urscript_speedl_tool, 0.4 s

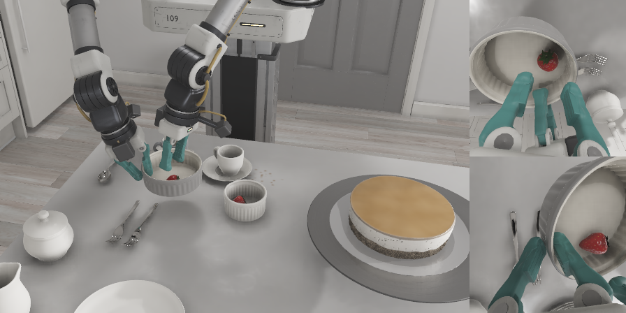R -181 584 864, 36 93 4, 93 -36 11, 6. L -116 541 846, -21 98 -3, -44 -12 -89, 31. Camera 676, 1 53 85, 100 -1 0

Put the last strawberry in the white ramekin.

speedl(in_tool([0.000, 0.000, 0.000, 0.00, 0.00, 0.00]), a=5) # right
rq_move(255) # right
speedl(in_tool([0.015, -0.010, 0.087, 0.00, 0.00, 0.00]), a=5) # left
rq_move(146) # left
